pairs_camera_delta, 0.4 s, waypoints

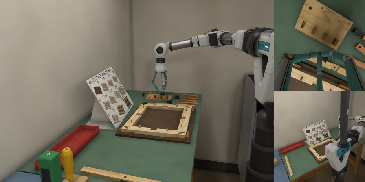R 164 7 1709, 2 96 27, 95 6 -31, 9, tips 0 -10 199, 10 6 199, -10 6 199. Base. Camera 556, -2 -96 -27

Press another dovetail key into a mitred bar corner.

position x=-4 y=+1 z=-8 rotation rx=-0.1 ry=+0.5 rz=+0.0 grip=-9 thumb thumb_x=+0 thumb_y=+8 thumb_z=-2 index index_x=-12 index_y=-7 index_z=-5 middle middle_x=+12 middle_y=-6 middle_z=-4 | base forward=+0 left=+0 turn_left=+0.0
